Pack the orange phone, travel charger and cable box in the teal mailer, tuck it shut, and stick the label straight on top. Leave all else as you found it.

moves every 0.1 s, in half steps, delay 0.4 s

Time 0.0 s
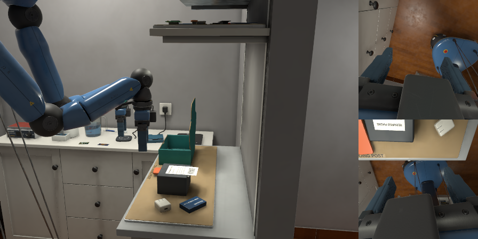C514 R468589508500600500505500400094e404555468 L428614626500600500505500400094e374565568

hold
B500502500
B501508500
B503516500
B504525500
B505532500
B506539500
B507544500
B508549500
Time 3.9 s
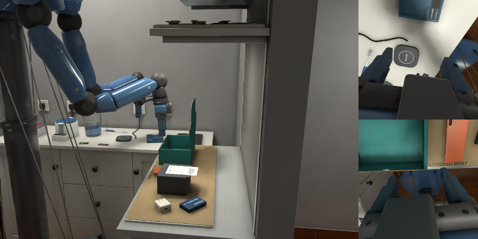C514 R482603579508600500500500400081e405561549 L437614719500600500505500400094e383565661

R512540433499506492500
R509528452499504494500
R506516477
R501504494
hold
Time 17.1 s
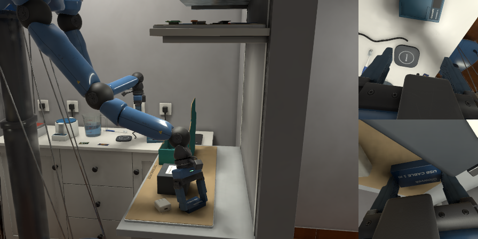C514 R512635485522594474577500564081e429547520 L437614719500600500505500400094e383565661

hold
hold
hold
hold
R500492500
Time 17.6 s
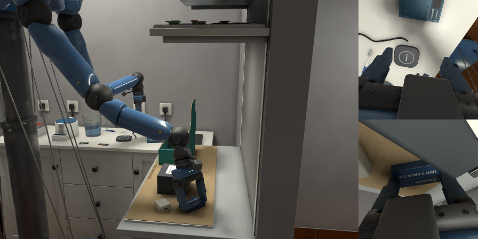C514 R512634485522594474577499564078e428548520 L437614719500600500505500400094e383565661

R498482502
R495468505
R494452511500498500500
R501430522498494500500
R512418537498490500500
R523422555496484499500
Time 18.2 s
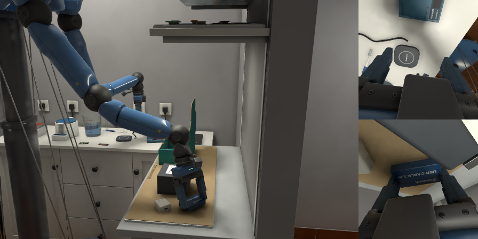C514 R512631486522594474577499564078e425550521 L437614719500600500505500400094e383565661

R525436571496480499500
R506460588496478501500
R483480600498480502500
R467494602498482502500
R459500602500484500500
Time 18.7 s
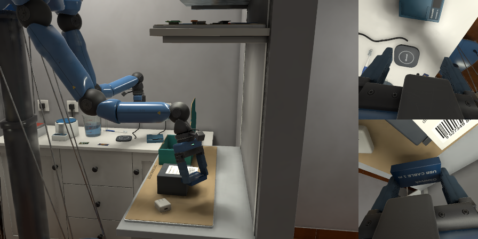C514 R515611498527593475569500573078e421554527 L437614719500600500505500400094e383565661

R459504602500484500500
R463504601500484502500
R465504603500484502500
R468504604500486502500
R470504606500486502500
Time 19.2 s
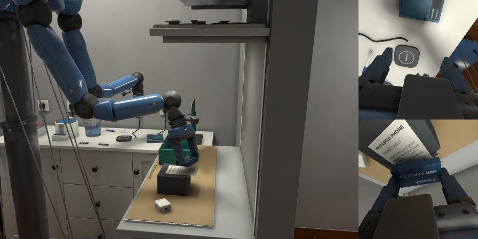C514 R507609526530593478555502584078e410560537 L437614719500600500505500400094e383565661

R474502605502484500500
R476504605502484500500
R480504608502484500500
R487504609502484502500
R493504608502484502500
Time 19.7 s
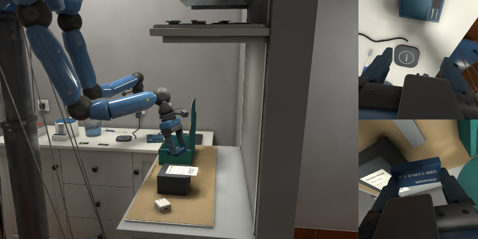C514 R498610555532593482542503591078e403563544 L437614719500600500505500400094e383565661

R499504609502484502500
R503506609504484501500
R507506608504482501500
R510506604504484499500
R510504588502488500500
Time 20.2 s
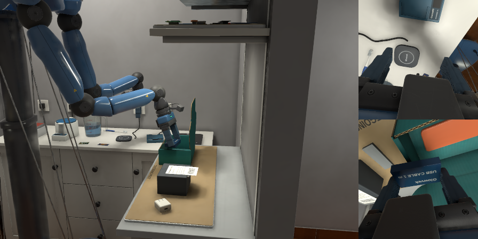C514 R495611585533594488528502596078e405560554 L437614719500600500505500400094e383565661

R506504564502490502500
R503502534
R502500510502498500500
hold
R497498496
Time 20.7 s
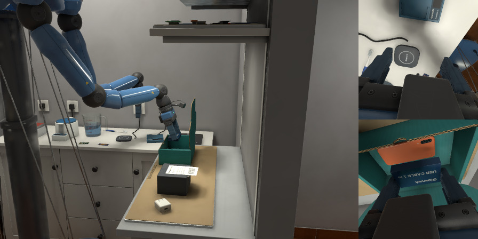C514 R497613611534594494515501599078e413553566 L437614719500600500505500400094e383565661

hold
hold
R500518500
R500540498
R500556498
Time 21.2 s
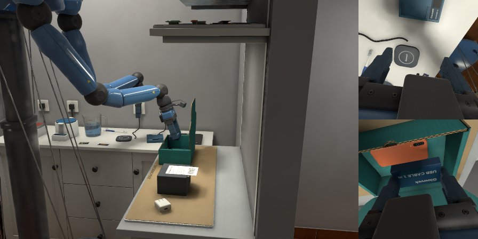C514 R497613612534594496514500599078e413553566 L437614719500600500505500400094e383565661

R500562498
R500554498
R500540500
R500526502
R498516500500500500509
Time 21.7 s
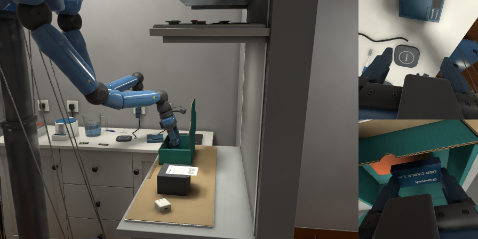C514 R497624612534594495514500599078e415552567 L437614719500600500505500400094e383565661

hold
R500500500
hold
hold
hold
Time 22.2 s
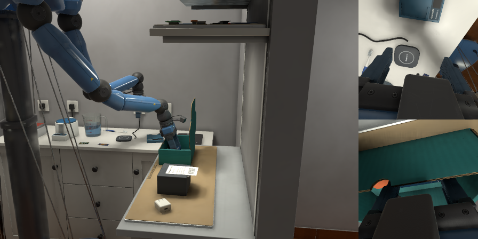C514 R497631612534594495514500599079e417550569 L437614719500600500505500400094e383565661

R500492500 L514494488500508500500
R500482498 L530488473498516498500
R500466498 L544480459498524498500
R499452496500500500497 L555476449498530498500
R497434480502502500500 L562474444496534499500
R492428459502508502500 L564474443495534497500
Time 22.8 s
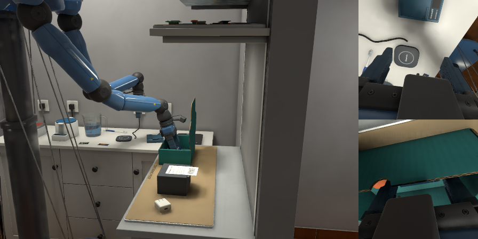C514 R497630612534594495514500599087e416550568 L439613718500600500501500400094e384565661

R487448429505514505497 L562474442495534497500
R485472405507518505500 L562474442495534497500
R483486393509518507497 L564474441497534496500
R483488391509520507500 L564474443497534496500
R485490391507520505497 L562474444495534497500
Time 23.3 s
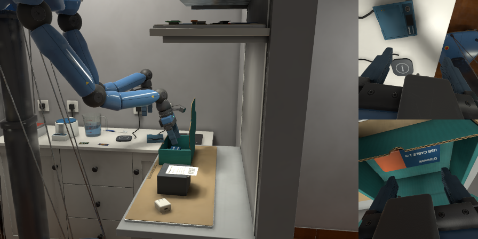C514 R496615605533594496518498598081e410556561 L455607703501600496472497404094e391563660

R485490393505520505500 L562474444495534495500
R488490395505520507497 L562476444497534494500
R490492394507520507500 L562474444497532494500
R490494394507520507497 L560474444497532494500
R489494392505522507500 L556476447497532496500
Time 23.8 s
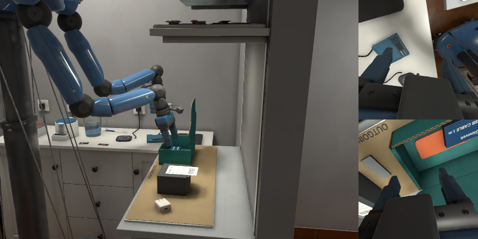C514 R492611576527596498535492593075e401563547 L473599687502600493442495419094e402560659

R491496392505522507497 L548480456497526496500
R492498394505520507500 L534484468499518496500
R492498394503520508500 L518492483500510498500
R492498394503522508500
R490504394503524508500
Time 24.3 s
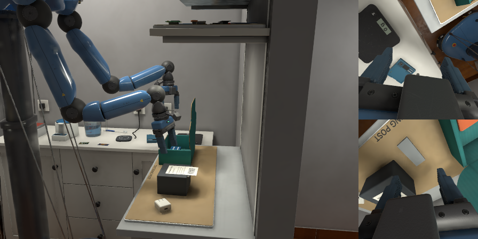C514 R489608546521598500554489583066e398564538 L489593672504599489420497441094e414554657

R492510394504524510500 L498498500
R494520394502524510500
R496528395502524510500
R494536400500524512500
R495540406500524512500
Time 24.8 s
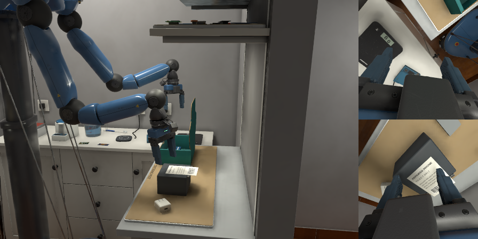C514 R487609517514599501571490570066e402563530 L493591669504599489416497446094e415553656

R496534424500520510500
R497524444497516507500
R499512470497508505500
hold
hold
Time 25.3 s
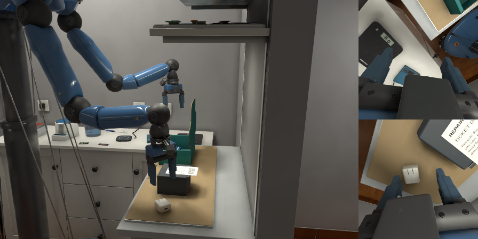C514 R486618489503600501586497552066e411558519 L493591669504599489416497446094e415553656

R498500502
hold
hold
R498524500
R498550502
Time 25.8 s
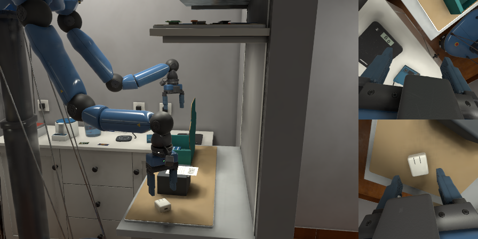C514 R486621484500600500588500547066e413557517 L493591669504599489416497446094e415553656

R500558502
R500554500 L500500500
R500540500
R500522500
R500508500
